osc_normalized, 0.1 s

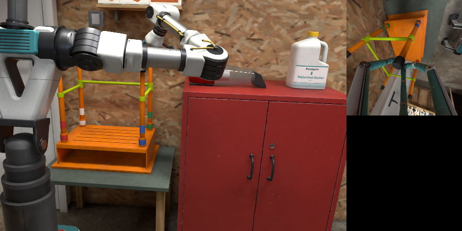R 549 -274 978, 34 47 -82, -82 57 -2, 16, tips 0 -38 201, 2 0 195, -3 -1 196. Base. Camera -821 -520 1154, 96 6 -28, 7 -100 3

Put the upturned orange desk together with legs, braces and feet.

[0.002, -0.002, -0.002, 0.000, 0.000, 0.000, 0.98, 0.000, 0.000, 0.000, -0.005, 0.007, 0.001, 0.014, 0.007, 0.000, 0.000, 0.000, 0.000]
